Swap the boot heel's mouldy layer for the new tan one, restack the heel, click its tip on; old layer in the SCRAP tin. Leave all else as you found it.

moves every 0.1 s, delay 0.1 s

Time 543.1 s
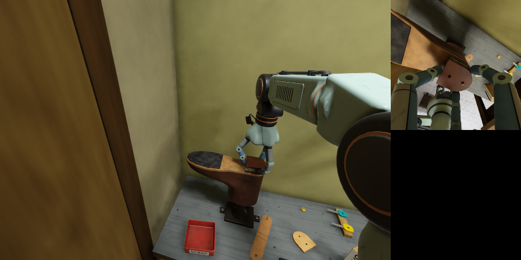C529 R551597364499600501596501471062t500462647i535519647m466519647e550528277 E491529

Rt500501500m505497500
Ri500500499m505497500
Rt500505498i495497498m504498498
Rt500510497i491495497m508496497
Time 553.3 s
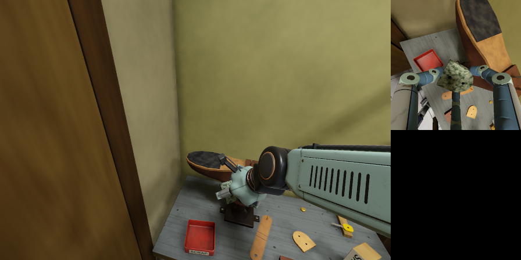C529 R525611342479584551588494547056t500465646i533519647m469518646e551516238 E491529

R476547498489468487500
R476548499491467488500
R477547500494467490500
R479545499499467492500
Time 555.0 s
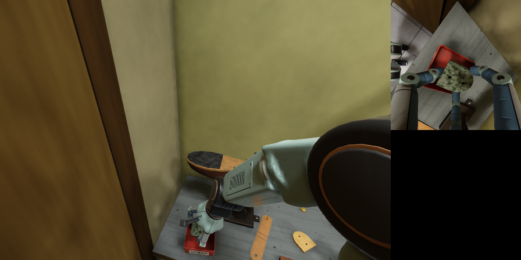C529 R504653343475594523514481597056t500465646i533519647m469518646e539528277 E491529

R498514501
R500508499
hold
hold
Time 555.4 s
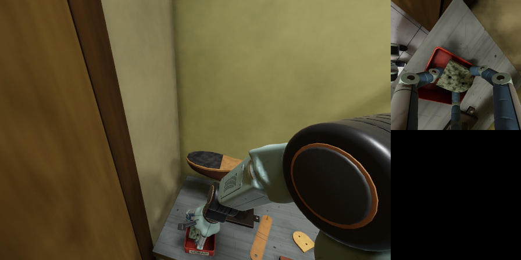C529 R503658344474594523515480597056t500465646i533519647m469518646e538530280 E491529

R500500500
Rt500507499i491494498m508495498
Rt500502499i497498499m503498499
R500499500t500499500i501501500m499501500
Rt500497500i503502500m497502500
R500498500t500496500i503502500m497502500
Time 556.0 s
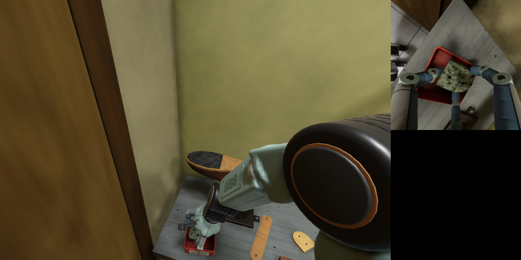C529 R503658344474594523515480597060t500463647i535520647m468519646e538530279 E491529

R500493500t500497500
R501487500t500497500i501500500m498501500
R503482497i499500500
R508479494500499499500
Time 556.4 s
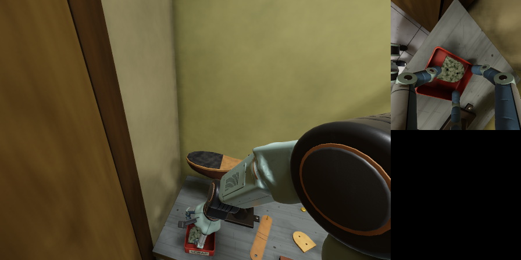C529 R503652343474594523515480597066t500460647i536521647m465520646e539528275 E491529

R516480489
R523484485499498498500
R521491486499498498500m499500500
R515496490499498498500
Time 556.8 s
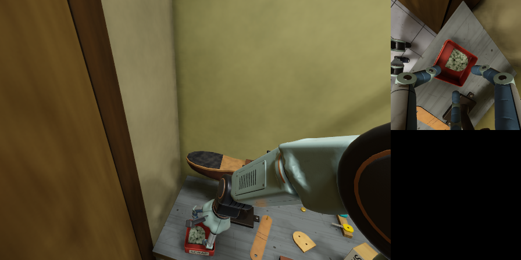C529 R511646338476595522512480597066t500459647i536521647m465520646e544523267 E491529

R507499495
hold
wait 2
Rt500498501i502501501m498501501
Rt500488503i510505503m490506503
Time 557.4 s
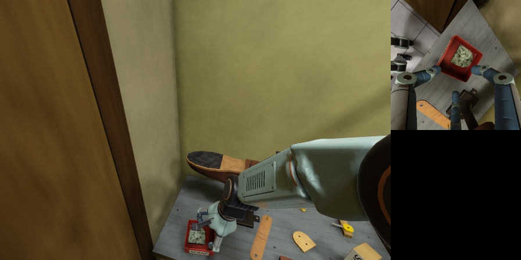C529 R513645336477595521510481598067t500459647i536521647m464520647e544523266 E491529

Rt500473503i523513503m477513503
Rt500467500i528516500m470517500
Rt500472497i526515497m474515497
Rt500484497
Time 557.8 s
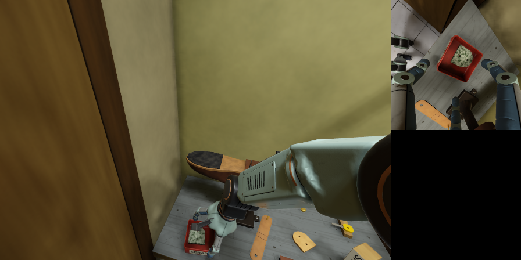C529 R513645336477595521510481598131t500426649i563536649m436537649e544523266 E491529

Rt500491498
hold
Rm499501500
Rt500501500
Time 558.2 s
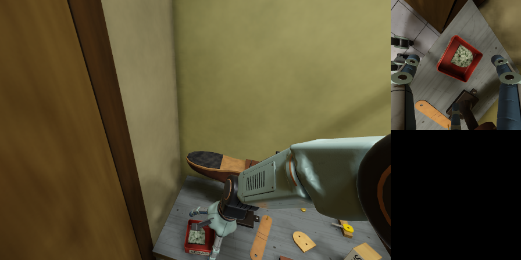C529 R513645336477595521510481598142t500417647i571541647m429541647e544523266 E491529

R503500500t500513500i490494500m511494500
R508501499500499499500m510494500
R518503497500498499500t500511500i491495500m509495500
R528504496500496498500t500507499i491495499m509495499
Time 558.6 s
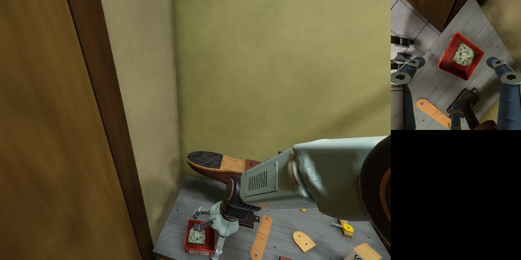C529 R517646336477595521509481598124t500430647i561535647m439535647e545522265 E491529

R537505496500495497500t500506500i491495500m509495500
R543506498500495496500t500505500i491495500m509495500
R548507499501494495500t500506500i490494500m510494500
R549507499502494495500t500507500i490494500m510494500
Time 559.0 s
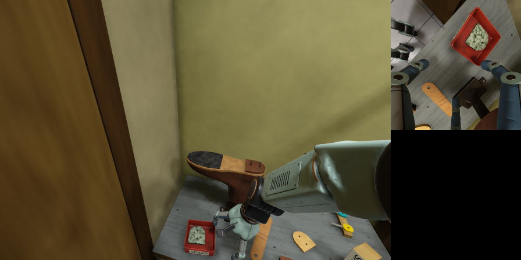C529 R538649334481596520498479598101t500438647i549528647m451528647e549522266 E491529

R549506501502494494500t500508500i490494500m510494500
R549506502503494493500t500508500i490494499m510494499
R549507503502493493500t500508500i496498500m504498500
R549507504501493492500t500508500i496497499m504498499
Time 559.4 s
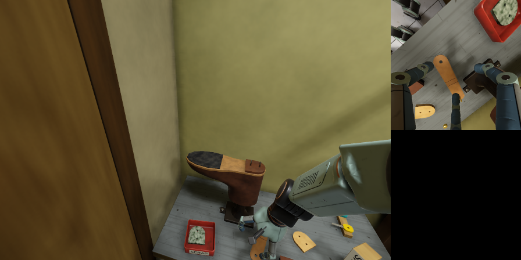C529 R557651335487597521488477597080t500446647i539523646m461523646e553523268 E491529

R549507505499493492500t500508500i497498498m503498498
R549507505497492492500t500504499i499499500m501499500
R549507505494492493500t500508499i489494497m511494497
R548508505491492494500t500504499i499500499m501500499
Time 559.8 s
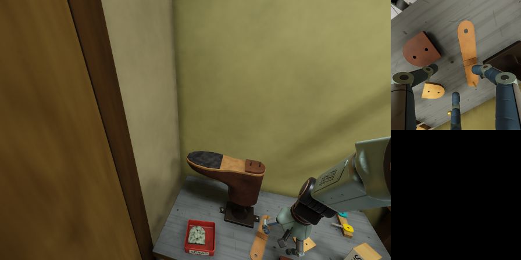C529 R581654337495599514473485595065t500456646i534519645m466519645e559527275 E491529

R546509505490492494500t500508499i490495497m510494497
R541508504491492496500t500516497i483491493m517490493
R531506503493494497500t500500498i504502500m496502500
R521505502495496498500m491505502
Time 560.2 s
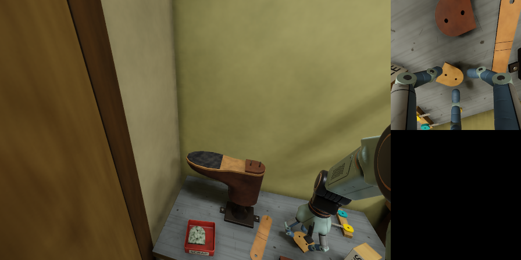C529 R596657338499600503464497593042t500467644i523514641m477513641e566533283 E491529

R511503501497498498500t500491500
R505501500499499499500
hold
hold
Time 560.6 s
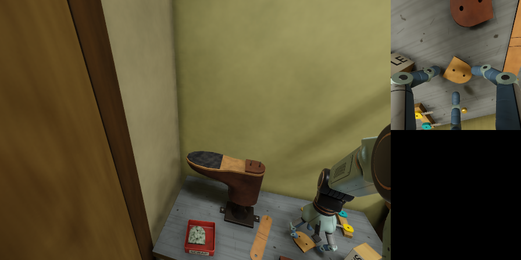C529 R599658338500600500461500592067t500458644i536521644m464521644e568534285 E491529

hold
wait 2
R498505503500501500500
R497510506499502499500
R498515506
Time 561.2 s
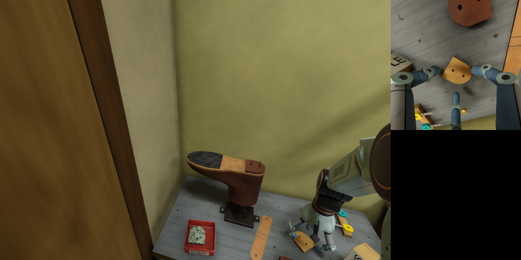C529 R598660339500600499463501593068t500458644i536521644m464521644e568536287 E491529

R499518503
R499516501
R499513500
R500507500
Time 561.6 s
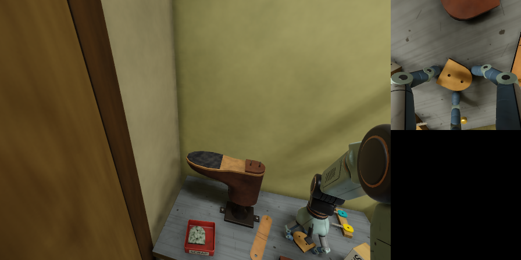C529 R598666341501600500463500593067t500458644i536520643m464520643e569538291 E491529

Rt500505494i495498494m504499494
R500506499m505498494
Rt500505494i494497494m505498494
Rt500503499i500500501m505497494
